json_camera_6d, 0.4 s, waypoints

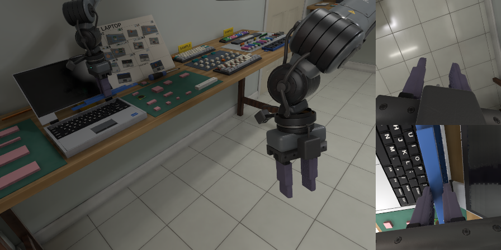R -323 -130 921, 9 83 55, -69 -35 63, 19. L 219 122 468, 16 95 27, -96 21 -18, 41. Base. Camera 446, -8 -83 -55
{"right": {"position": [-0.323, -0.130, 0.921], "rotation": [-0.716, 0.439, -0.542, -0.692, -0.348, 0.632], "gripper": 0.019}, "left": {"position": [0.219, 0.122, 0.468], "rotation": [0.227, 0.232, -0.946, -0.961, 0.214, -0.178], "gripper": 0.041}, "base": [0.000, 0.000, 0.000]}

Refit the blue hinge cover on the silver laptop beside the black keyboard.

{"right": {"position": [-0.389, -0.092, 0.883], "rotation": [-0.712, 0.435, -0.551, -0.698, -0.347, 0.627], "gripper": 0.010}, "left": {"position": [0.219, 0.122, 0.468], "rotation": [0.214, 0.237, -0.948, -0.964, 0.210, -0.165], "gripper": 0.041}, "base": [0.000, 0.000, 0.000]}
